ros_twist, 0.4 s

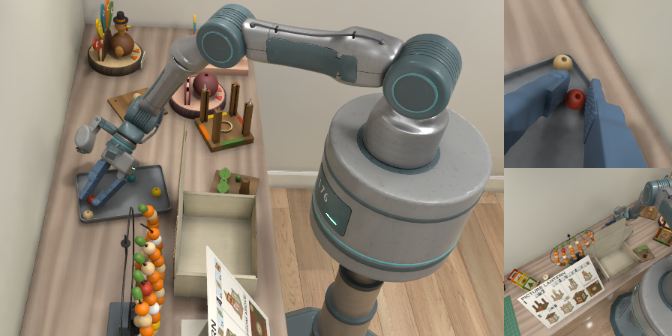R 633 -345 27, 68 40 -61, 58 -81 12, 23. Base. Camera 734 757 1218, -32 -64 -70, -93 35 10

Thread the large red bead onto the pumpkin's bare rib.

twist: {linear: {x: 0.001, y: 0.000, z: 0.050}, angular: {x: 0.00, y: 0.00, z: 0.00}}
gripper: {position: 0.000}
cmd_vel: {linear: {x: 0.000, y: 0.000}, angular: {z: 0.000}}
